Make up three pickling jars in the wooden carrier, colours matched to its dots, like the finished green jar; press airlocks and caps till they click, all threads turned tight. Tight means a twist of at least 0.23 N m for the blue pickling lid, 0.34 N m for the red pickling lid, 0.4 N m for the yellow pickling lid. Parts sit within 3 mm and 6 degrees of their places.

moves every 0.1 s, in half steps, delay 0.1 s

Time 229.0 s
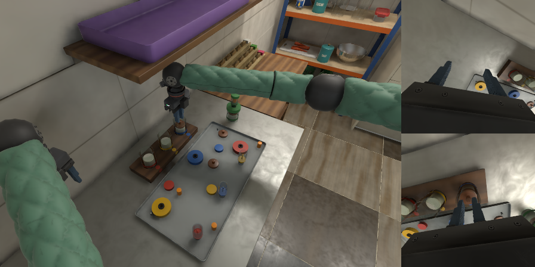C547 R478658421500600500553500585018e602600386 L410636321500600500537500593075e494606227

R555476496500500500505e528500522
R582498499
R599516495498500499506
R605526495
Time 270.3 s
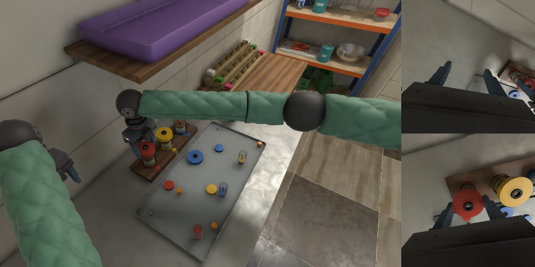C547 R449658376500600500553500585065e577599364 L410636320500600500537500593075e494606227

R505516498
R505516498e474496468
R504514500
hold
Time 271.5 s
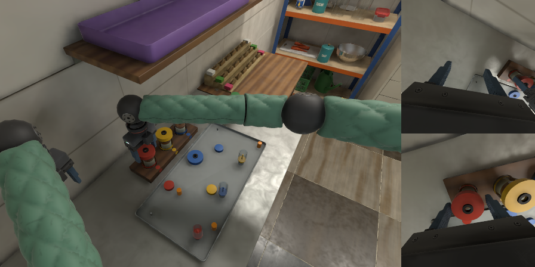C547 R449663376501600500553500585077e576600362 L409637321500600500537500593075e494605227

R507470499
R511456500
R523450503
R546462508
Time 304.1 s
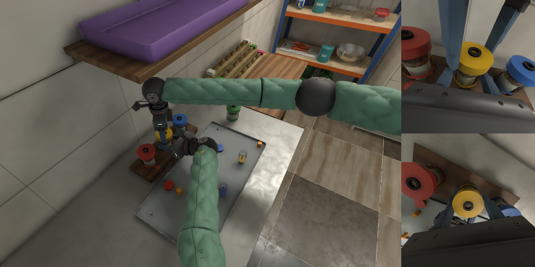C547 R464661398500600500498500600066e590598378 L462671399422537550554500584056e510615249

R503496497500608500500e471506471
R502496494500608500500
R502496494501606498500
R502496494501606498500e468504468
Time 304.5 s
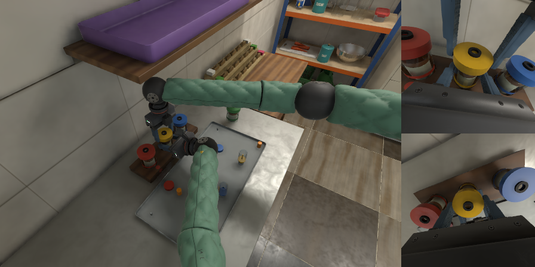C547 R464661398500600500571500571066e590601377 L462671399421537550554500584056e510615249

R502496494500606500500
R502496494500608500500
R502498494499608497500
R502498494498608499500e467502470
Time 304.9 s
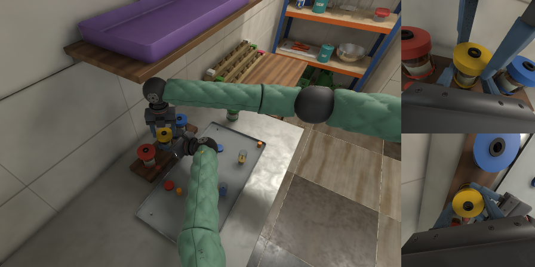C547 R464661398500600500600500499066e590604376 L462671399421537550554500584056e510615249

R502498494500608500500 L501496496
R502498494500608500500
R501496496499606497500
R500498496498608499500e467500470
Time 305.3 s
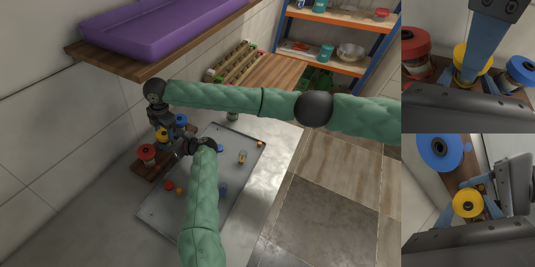C547 R464661398499600500569501428066e590607374 L462671399422537550554500584056e510615249

R500496494500586500500
R501496496500542500500
R501496496
hold
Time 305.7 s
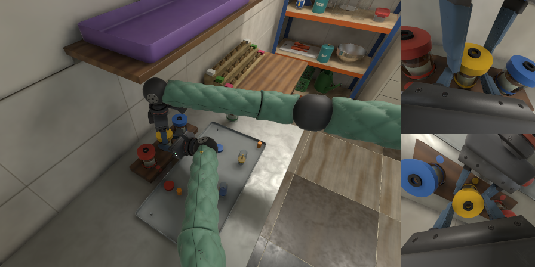C547 R464661398500600500518500402066e590609373 L462671399422537550554500584056e510615249

hold
R501496496498500499510
hold
hold
R501496496500500500500
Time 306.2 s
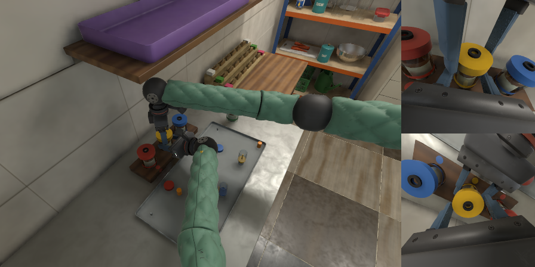C547 R464661398500600500518500402076e589609373 L462671399421537550554500584056e510615249

R501496496500476500500
R501496496500434500500
R501496496500404500500
R501496496500394500500e475474488
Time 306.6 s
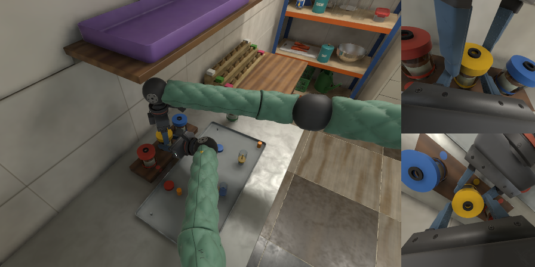C547 R464662398500600500539500408076e589608373 L462671399421537550554500584056e510615249

R501494498499392502500
R501492498499392502500
R503496497500392500500
R501496496500392500500e473478483
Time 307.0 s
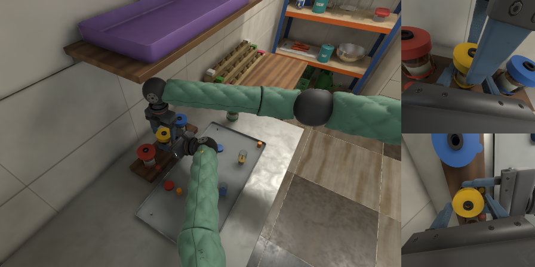C547 R464661398500600499593500463076e590605375 L462671399421537550553500584056e510615249

R501496496500394500500
R501494498500390500500
R501496496500392500500
R501496496500394500500e473482481
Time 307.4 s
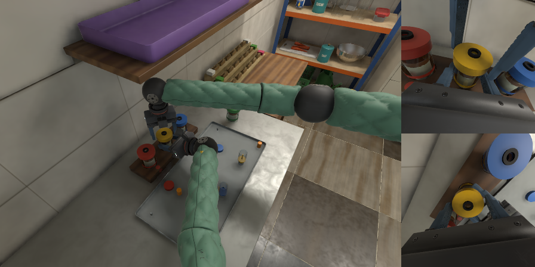C547 R464661398500600500591500542076e590602376 L462671399421537550553500584056e510615249

R501496496500392500500
R501494496500394500500
R501496496500394500500
R501496496500392500500e471486480
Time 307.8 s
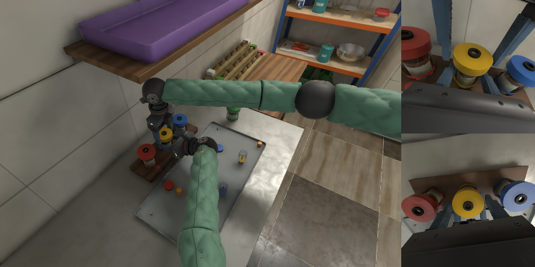C547 R464662398500600500534500594076e590600377 L462671399421537550553500585056e510615249

R501496496500392500500
R501494498500394500500
R501496496500392500500
R501494496500394500500e474488479
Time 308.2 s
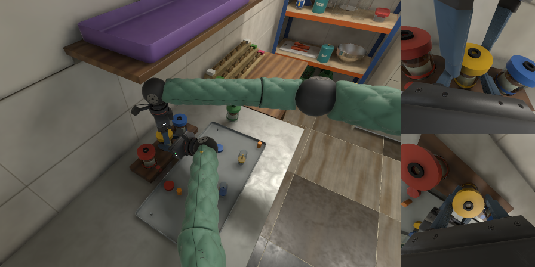C547 R464662398500600500456500590076e590597378 L462671399421537550553500585056e510615249

R503496499500394500500
R503494499500392500500
R501498496500394500500
R501496496500394500500e475492477
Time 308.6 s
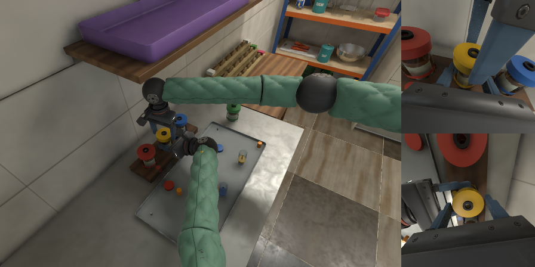C547 R464661398500600500405500531076e590595379 L462671399421537550553500585056e510615249

R501496496500416500500
R501494496500458500500
hold
hold
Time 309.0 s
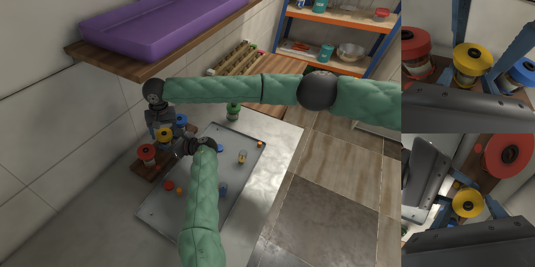C547 R464662398500600500403500474076e590594379 L462671399421537550553500585056e510615249

R501496498499500502485
hold
hold
hold
